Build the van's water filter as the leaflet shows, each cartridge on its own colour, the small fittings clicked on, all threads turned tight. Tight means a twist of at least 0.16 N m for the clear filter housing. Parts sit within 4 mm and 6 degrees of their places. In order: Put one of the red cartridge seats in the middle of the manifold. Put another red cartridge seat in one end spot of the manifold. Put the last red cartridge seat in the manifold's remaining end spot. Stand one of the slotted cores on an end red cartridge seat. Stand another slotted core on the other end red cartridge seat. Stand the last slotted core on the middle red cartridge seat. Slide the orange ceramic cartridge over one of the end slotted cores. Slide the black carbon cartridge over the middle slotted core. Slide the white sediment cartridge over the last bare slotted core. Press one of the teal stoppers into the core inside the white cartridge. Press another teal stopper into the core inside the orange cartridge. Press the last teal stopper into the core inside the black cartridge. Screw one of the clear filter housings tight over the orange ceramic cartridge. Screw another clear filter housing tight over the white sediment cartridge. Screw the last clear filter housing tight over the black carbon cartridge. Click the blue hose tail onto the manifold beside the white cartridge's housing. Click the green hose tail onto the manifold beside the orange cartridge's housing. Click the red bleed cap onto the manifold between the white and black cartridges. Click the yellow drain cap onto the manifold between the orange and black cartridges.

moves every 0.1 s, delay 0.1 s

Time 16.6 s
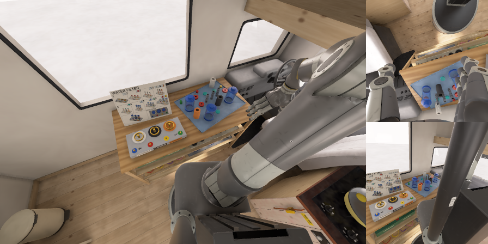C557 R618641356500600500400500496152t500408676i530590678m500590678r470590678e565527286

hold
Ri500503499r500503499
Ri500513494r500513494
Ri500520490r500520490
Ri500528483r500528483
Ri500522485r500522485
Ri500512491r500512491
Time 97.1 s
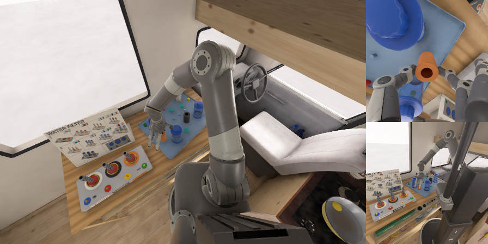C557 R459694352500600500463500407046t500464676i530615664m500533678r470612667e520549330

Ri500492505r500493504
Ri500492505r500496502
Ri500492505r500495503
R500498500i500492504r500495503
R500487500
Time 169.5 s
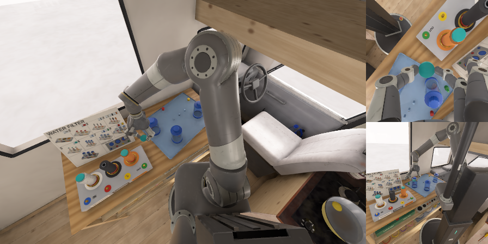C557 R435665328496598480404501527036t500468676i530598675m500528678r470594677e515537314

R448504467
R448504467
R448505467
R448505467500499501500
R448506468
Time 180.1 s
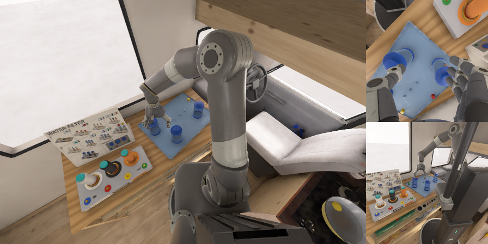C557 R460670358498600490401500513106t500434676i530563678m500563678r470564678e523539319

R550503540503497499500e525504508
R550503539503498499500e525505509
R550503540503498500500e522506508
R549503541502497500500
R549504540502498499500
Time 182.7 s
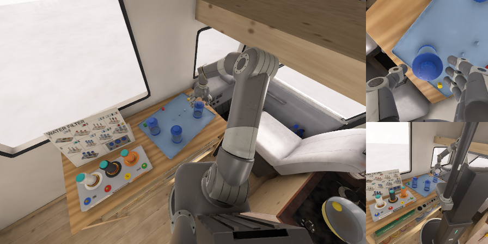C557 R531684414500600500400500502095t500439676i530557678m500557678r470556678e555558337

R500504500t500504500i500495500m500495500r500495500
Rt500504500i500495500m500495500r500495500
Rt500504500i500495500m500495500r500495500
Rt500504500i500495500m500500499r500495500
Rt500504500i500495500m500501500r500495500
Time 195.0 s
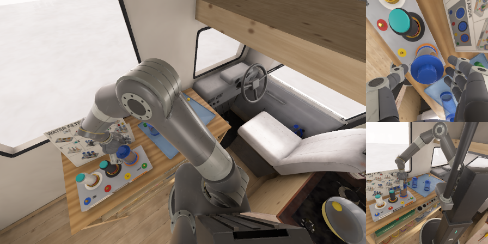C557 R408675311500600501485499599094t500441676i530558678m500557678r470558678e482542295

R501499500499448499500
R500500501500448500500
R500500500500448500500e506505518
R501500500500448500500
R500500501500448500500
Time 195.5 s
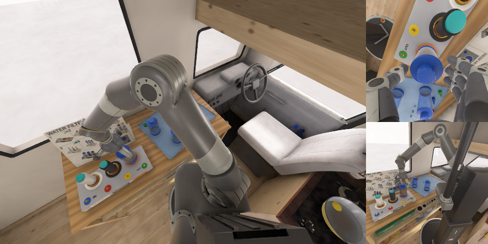C557 R408675311499600500408499539094t500440676i530558678m500557678r470558678e486544304

R500500500500448500500
R500499500500448500500
R501500500500448499500
R500500500500448499500
R500500500500449500500
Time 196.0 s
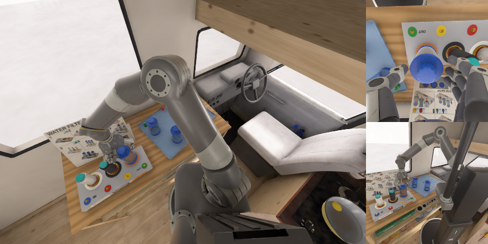C557 R408675311500600500418500443094t500440676i530558678m500557678r470558678e488548312

R500500500500449500500
R500500500501450500500
R500500500500456500500
R500500500500463500500
R500500500500472500500e503506509
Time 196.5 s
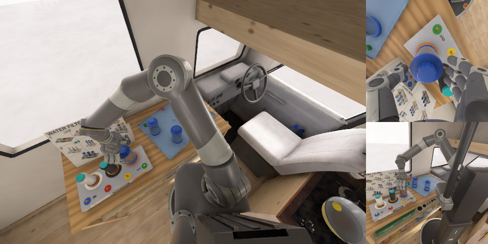C557 R408675311500600500489500401094t500440676i530558678m500557678r470558678e491552319

R500500499500483500500
R500500501500492500500
hold
hold
Rt500502500i500497500m500496500r500497500
R500499499500502500500t500511500i500489500m500488500r500489500
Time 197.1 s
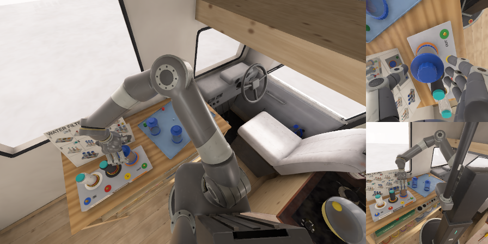C557 R408675311500600500520500402094t500440676i530558678m500557678r470558678e491553321

R501499499500503500500i500489500m500488500r500488500
R501500500500505500500t500510500i500489500m500488500r500488500
R500500501500510500500t500498500i500488500m500501500r500488500
R500500500500517500500t500500499i500499500m500499500r500499500
R500500500500528500500t500504500i500501500m500497500r500501500
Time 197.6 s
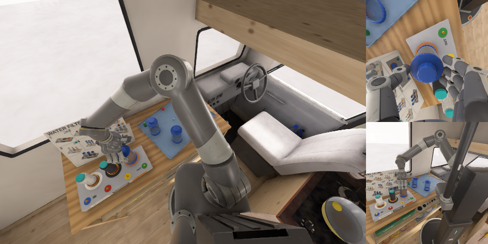C557 R408674311500600500510500401080t500447676i530544678m500550678r470544678e491553321

R501500500500537500500t500511499i500501499m500494499r500501499
R500500500500544500500t500513499i500497499m500492499r500497499
R500500500500550500500
R500500499500552500500t500513499i500495500m500489500r500495500
R500500498500552500500
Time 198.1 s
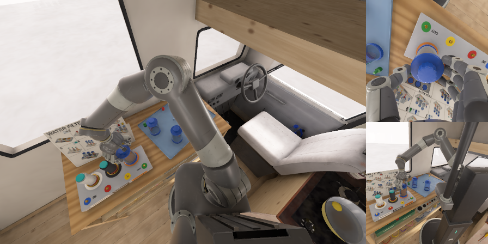C557 R408675312500600500448500414078t500449676i530543678m500550678r470542677e489550315

R500500498500552500500
R499500498500552500500m500489499
R499500498500552500500e496495489
R499500498500552500500
R499500498500551500500
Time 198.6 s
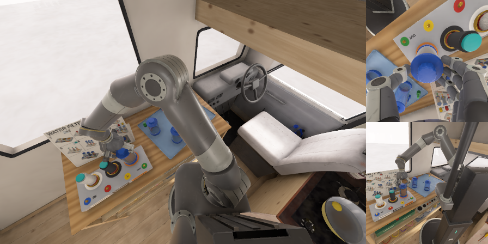C557 R408675312500600500400500509078t500448676i530541678m500549678r470540678e487546308

R499500498500551500500
R498500499500552501500
R498500499500552501500
R498500499500551500500
R498500499500552500500
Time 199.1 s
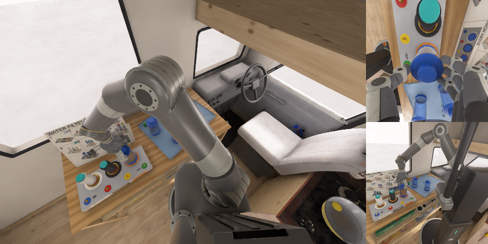C557 R408675312500600500445500584078t500449676i530541678m500550678r470540678e484543299

R498500499500552500500
R498500499500552500500
R498500500500551501500
R498500500500552501500
R498500500500552500500
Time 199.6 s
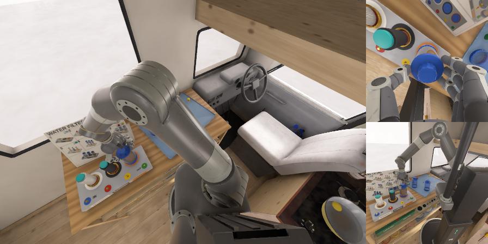C557 R408675311500600500551500586078t500449676i530542678m500550678r470540678e481542291

R498500501500551500500
R498500501500545500500
R499500501500537500500e497501492
R499500501501526500500
R499500501501516500500
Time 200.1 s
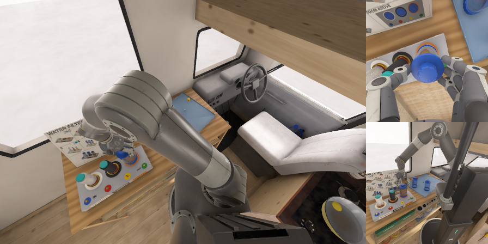C557 R408675311500600500599500514078t500450676i530542678m500551678r470540678e478542284

R500500501500508501500
R500500501
hold
hold
R500500501500498500500t500506500i500498500m500494500r500498500
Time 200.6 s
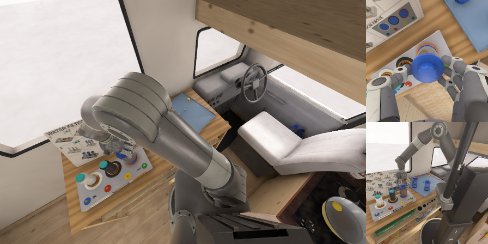C557 R408675311500600500600500498078t500450676i530542678m500551678r470540678e478542282

R500500501500496500500t500499500i500499500m500499500r500499500
R500500501500491500500t500498500i500502500m500501500r500502500
R500500501500483500500t500497500i500503500m500503500r500503500
R500500501500472500500t500497500i500504500m500504500r500504500
R500500500500463500500t500493500i500512500m500508500r500513500
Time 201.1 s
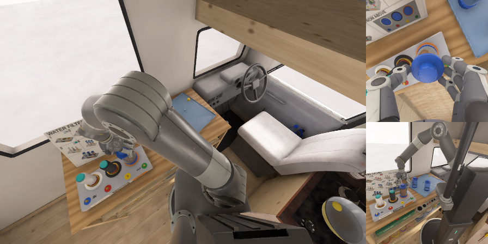C557 R408675311500600500599500513082t500448676i530544678m500553678r470542678e478542284

R500500500500455500500t500493500i500513500r500518500
R500500500500450500500m500503500r500513500
R500500500500448501500m500499500r500505500
R501500500500447500500
R501500500500448500500
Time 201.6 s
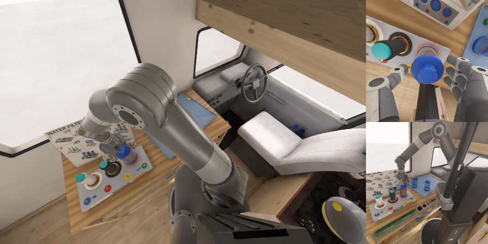C557 R408675311500600500554500584095t500441676i530557678m500559678r470558678e481542290

R500500500500448500500
R500500500500448500500
R501500500500448500500e506504519
R501500500500448500500
R500500500500448500500
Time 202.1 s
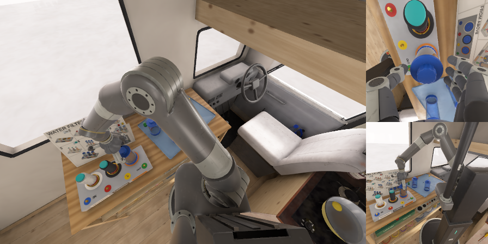C557 R408675311500600501456499590095t500440676i530558678m500558678r470558678e484543299

R500500499500448499500
R500500500500449499500
R500500501500449500500
R500499500500448500500
R501500499500448500500
